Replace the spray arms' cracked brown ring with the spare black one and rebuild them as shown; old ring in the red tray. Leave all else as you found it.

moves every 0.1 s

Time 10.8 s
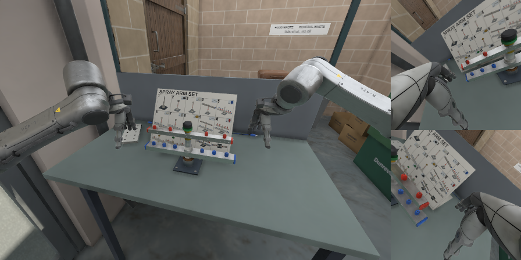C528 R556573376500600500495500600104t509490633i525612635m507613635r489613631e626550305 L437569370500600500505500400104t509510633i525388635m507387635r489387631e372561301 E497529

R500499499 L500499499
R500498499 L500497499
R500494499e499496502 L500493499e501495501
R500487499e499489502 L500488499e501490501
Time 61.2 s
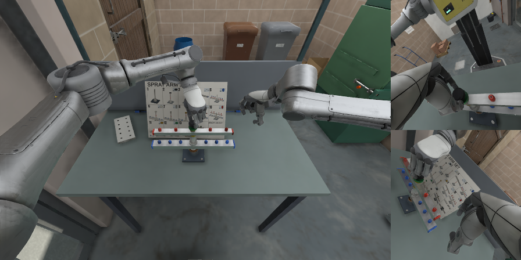C545 R551603372500600500453500588028t515520622i517582623m506547580r489543571e634549296 L495610374499600500444499583017t515474634i518428635m507453576r489456568e427548333 E499545

L498499499501443499500t501485497i501514496m500500497r500500497
Re499501503 L498499499500443499500t501484496i501516495m500500497r500500497e447484486
L499499499500445499500t501484496m500500497r500499497
L500499499501450499500t501484496i502517495m500500497r500499497e470464486
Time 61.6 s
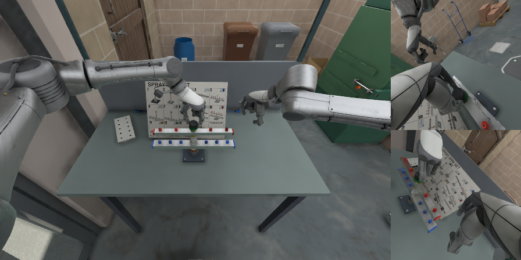C545 R551603372500600500453500588028t515520622i517582623m506547580r489543571e635549296 L496610374498600500401498517016t515473634i516429635m507453572r489456564e406541328 E499545

L499499499501458498500t501484496m500500497e486459490
L499499499501465498500t501484496m500499498r500499498
L499499499501468499500t501484496m500499498e504467495
L499499498501469499500t501483496i503516496m500499499r500499499
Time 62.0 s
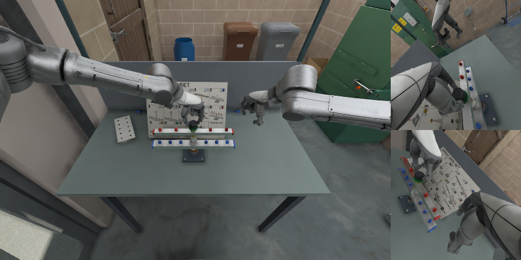C545 R551603372500600500453500588028t515520622i517582623m506547580r489543571e635550296 L496610375499600500407499462017t515474634i516429635m507452569r489455561e403525324 E499545

L499499498500467499500t501483496m500499499r500499499
L499500498500465499500t501483496
L500499498501461499500t501484496i502516495e501525505
L500499498501453500500t501484496
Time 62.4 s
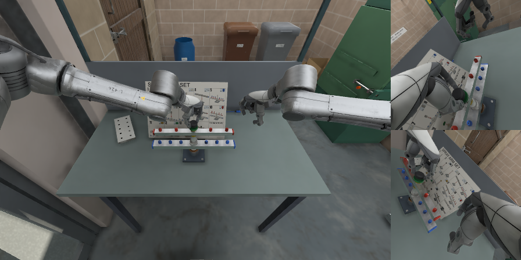C545 R551603372500600500453500588028t515520622i517582623m506547580r489543571e635549296 L496610374499600500438499422017t515473634i517429635m507451568r489454560e401531324 E499545

L500499499500446500500t501484496e527515513
L500499499500443500500t501484496
L500499499501443501500t501484496e548507516
L500499499501443501500t501483496e551504514
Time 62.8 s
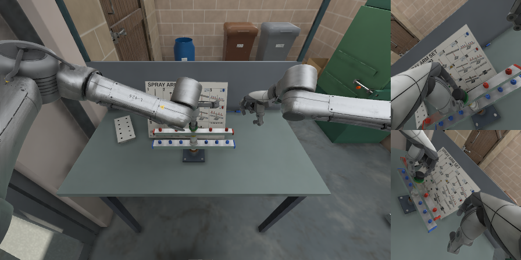C545 R551603372500600500453500588028t515520622i517582623m506547580r489543571e635550296 L495610375501600499513499401017t515474634i517429635m507451568r489454560e413536330 E499545

L500499499500451501500t500490498i501509498
L500499499500472502500t500498500i500501500
L500499499500490502500t500501500i500499500
hold
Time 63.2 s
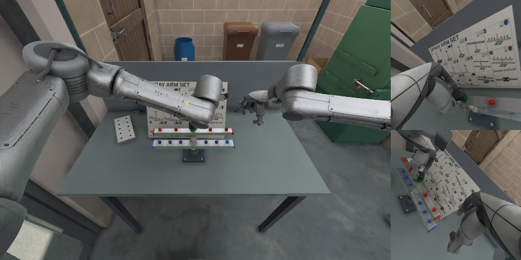C545 R551603372500600500453500588028t515520622i517582623m506547580r489543571e634549296 L495610375500600500556500417019t514476634i516428635m507451568r489454560e425537332 E499545

L499499498499499500500i500499500
Lt500501500i500499500
Lt499504500i500496500
Lt499506500i500492500m500501505r500502504
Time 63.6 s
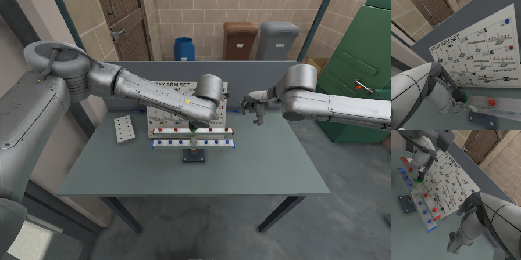C545 R551603372500600500453500588028t515520622i517582623m506547580r489543571e635549296 L495610375500600500556500417022t514477634i516426635m507451568r489454560e425537332 E499545

Lt499504500m500502508r500503507
Lt500501500i500495500m500502508r500503507
Lm499500506r500501506
Lm499499504r500500504
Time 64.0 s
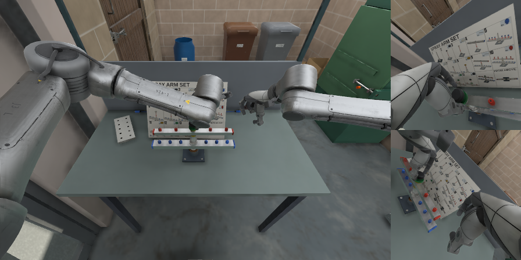C545 R551603372500600500453500588028t515520622i517582623m506547580r489543571e635549296 L495610375500600499556500417028t513481634i516418635m507454577r489457568e425537332 E499545

L499499499500502500500r500499503
L499499499500516500500m500500502
L499499499500537500500r500500501e471496494
L498499498500551499500
